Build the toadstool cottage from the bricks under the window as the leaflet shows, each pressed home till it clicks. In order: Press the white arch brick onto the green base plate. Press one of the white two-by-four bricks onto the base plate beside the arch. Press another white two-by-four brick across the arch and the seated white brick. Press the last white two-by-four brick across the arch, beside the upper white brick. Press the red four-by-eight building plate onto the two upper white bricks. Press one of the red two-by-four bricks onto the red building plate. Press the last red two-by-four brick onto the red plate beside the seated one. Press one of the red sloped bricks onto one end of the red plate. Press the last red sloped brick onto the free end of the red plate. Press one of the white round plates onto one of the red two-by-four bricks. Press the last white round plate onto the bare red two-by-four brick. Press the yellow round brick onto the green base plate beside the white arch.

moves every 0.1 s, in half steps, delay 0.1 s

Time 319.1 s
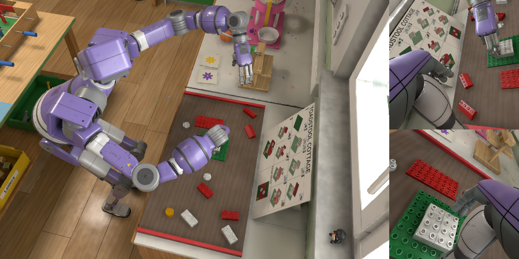C554 R528802455499600499536501593077t515501624i524592625m506593626r490540564e462764391 L552764520500600500471500596096t515512623i521394624m504394625r487393622e487740575

R481482449500538500500r500500502
R483486450500538500500t500501500
R481490449500538500500
R481492449502538501500
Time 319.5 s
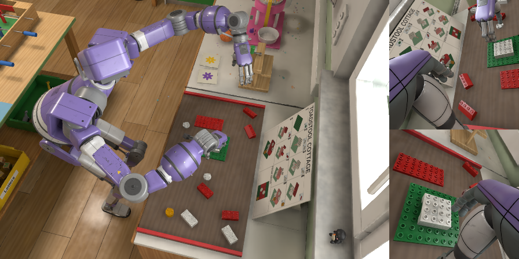C554 R524799444499600499561501579076t515501624i524592625m506592626r490540566e453763380 L552764520500600500471500596096t515512623i521394624m504394625r487393622e487740575

R483492447502538501500
R481494449500538500500
R481494449500538500500
R483496450500538500500
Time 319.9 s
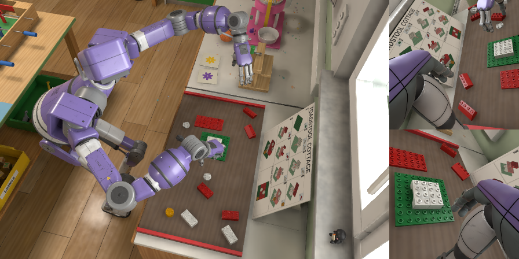C554 R520798432499600500581500558076t515501624i524592625m506592626r490540566e444762373 L552764520500600500471500596096t515512623i521394624m504394625r487393622e487740575

R483496450500538500500
R481498449500538500500e462486474
R481498449500538500500
R481498449500538500500
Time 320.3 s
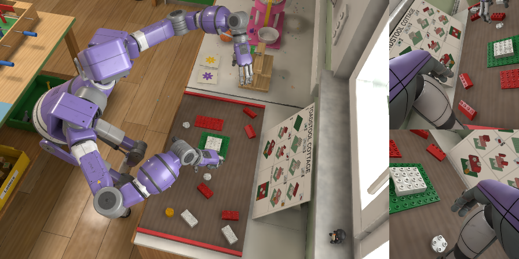C554 R517797421500600501594500533076t515501624i524592625m506592626r490540566e435759367 L552764520500600500471500596096t515512623i521394624m504394625r487393622e487741575

R483500450500538500500
R483500447497540501500
R481500449497538501500
R482502452500538500500
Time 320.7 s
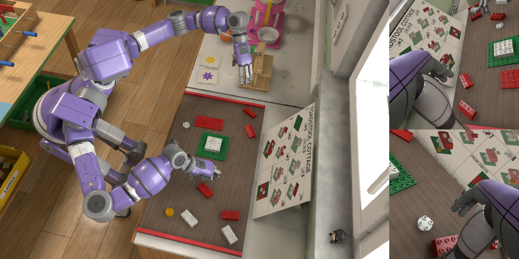C554 R513797410500600500600500504076t515501624i524592625m506592626r490540566e428759364 L552764520500600500471500596096t515512623i521394624m504394625r487393622e487741575

R483502450500538500500
R481502449500538500500
R481504449500538500500
R481504449500538500500
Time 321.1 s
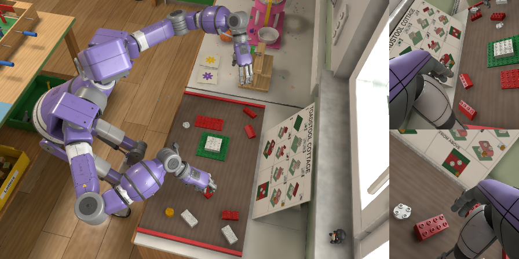C554 R509797399500600501597500475076t515501624i524592625m506592626r490540566e423758362 L552764520500600500471500596096t515512623i521394624m504394625r487393622e487741575

R481504449500538500500
R481506449499538502500
R481508449497538501500e486492495
R481508449498538499500
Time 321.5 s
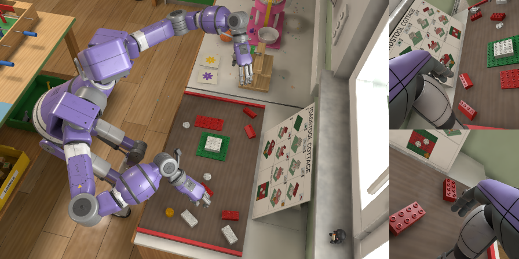C554 R505799388500600500586500449076t515501624i524592625m506592626r490540566e419757361 L552764520500600500471500596096t515512623i521394624m504394625r487393622e487740575

R483512450500538500500
R484516453499536502500
R487518462499528502500
R491518474500518500500
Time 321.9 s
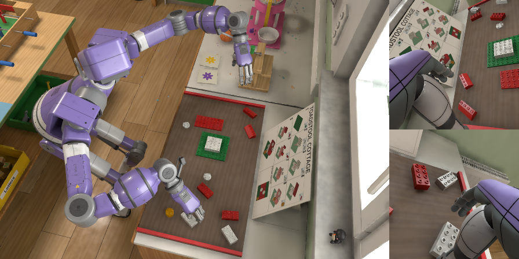C554 R502802378500600500570500429076t515501624i524592625m506592626r490540566e417757360 L552764520500600500471500596096t515512623i521394624m504394625r487393622e487740575

R495512489500510500500
R499504497
hold
hold
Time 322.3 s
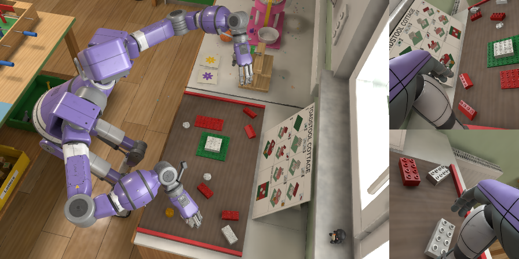C554 R501803377500600500567500426076t515501624i524592625m506592626r490540566e416758360 L552764520500600500471500596096t515512623i521394624m504394625r487393622e487740575

R500514500500498500500
R498528499
R498534499500498500500
R500530500t500503500i500498500m500498500
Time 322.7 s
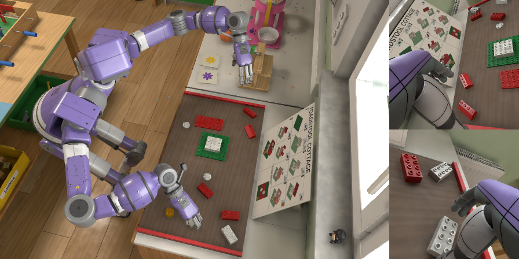C554 R501808376500600500568500426076t515501624i524592625m506592626r490540566e416759360 L552764520500600500471500596096t515512623i521394624m504394625r487393622e487740575

R500522500t500505500i500495500m500495500
R499514502t500505500
R500506500t500505500i500495500m500495500
Rt500504500i500495500m500495500
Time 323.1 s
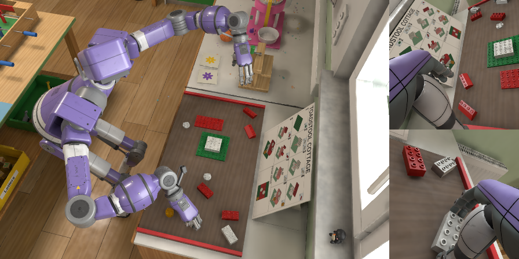C554 R501811377500600500568500427065t515507624i524587625m506587626r490540566e416760361 L552764520500600500471500596096t515512623i521394624m504394625r487393622e487740575

R500500500t500504500i500495500m500495500
Rt500499500i500495500m500495500
Rt500507500i500497500m500497499
R500498500t501524497i499491499m500491497r500500498
R503486507500498500500t503540492i499484498m499485496r500500497
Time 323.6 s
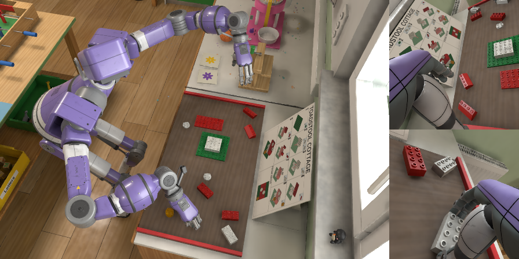C554 R501811377500600500568500427060t515508624i524583625m506583625r490540566e416760361 L552764520500600500471500596096t515512623i521394624m504394625r487393622e487740575

R505474518500496500500t503541490i498481497m499482495r500500497
R512466539500492500500t503542489i498478496m499479495r500500497
R519464561500488500500r500500497e538496509
R526468580500484500500r500500497e553498514
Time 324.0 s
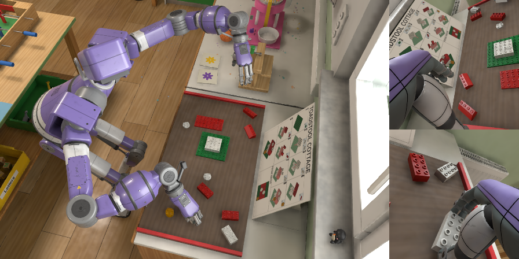C554 R502806382500600500571500430057t515511624i523583625m506583625r490541562e420760362 L552764520500600500471500596096t515512623i521394624m504394625r487393622e487740575

R529472592499480502500i499478497m500479495r500501497
R529478599499478502500
R530482598500480500500r500501497
R530486598501480498500
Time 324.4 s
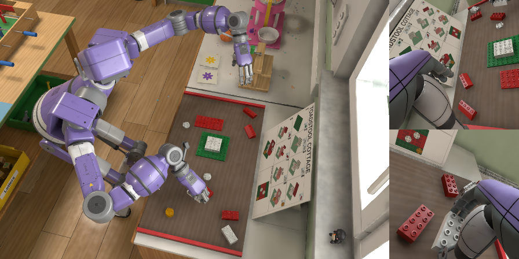C554 R509800402500600499581500441057t515511624i524583625m506583625r490541558e435762367 L552764520500600500471500596096t515512623i521394624m504394625r487393622e487740575

R530490598501480498500e567504540
R530492598500480500500r500501499
R530494598500478500500
R531498603502478501500
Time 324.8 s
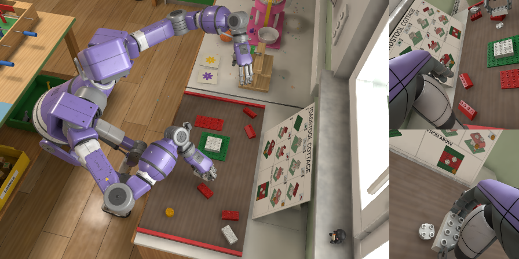C554 R515798424500600499589499454057t515511624i524583625m506583625r490542556e449763377 L552764520500600500471500596096t515512623i521394624m504394625r487393622e487740575

R530500598502480501500
R528502594501480498500e553502557
R525506584501482498500e543500551
R522510571500484500500e535502545
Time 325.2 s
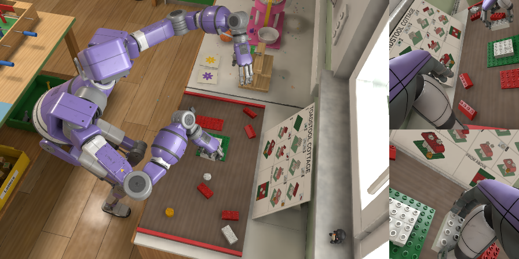C554 R521798445500600500595500468057t515511624i524583625m506583625r490543556e461764390 L552764520500600500471500596096t515512623i521394624m504394625r487393622e487740575

R518514558500488500500e526506540
R511516537501492498500
R506518523
R502512511501498498500
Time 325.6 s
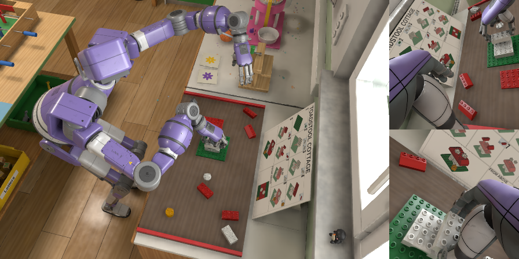C554 R525801455500600500597500475057t515511624i524583625m506583625r490543556e465766396 L552764520500600500471500596096t515512623i521394624m504394625r487393622e487740575

hold
hold
hold
R501504498502500501500
